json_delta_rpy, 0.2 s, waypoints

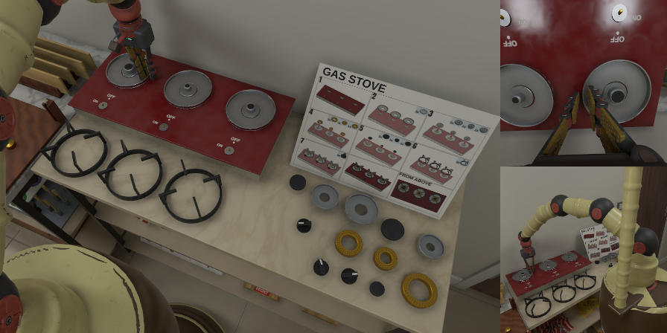R 747 283 952, 0 0 -100, 1 100 0, 18. Base. Camera 111 -328 1790, 46 20 -87, 38 -92 -1

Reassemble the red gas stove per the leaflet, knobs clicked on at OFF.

{"arm": {"position": {"x": -0.5, "y": 0.1, "z": -0.2}, "rotation": {"roll": 0.0, "pitch": -0.1, "yaw": 0.0}}}
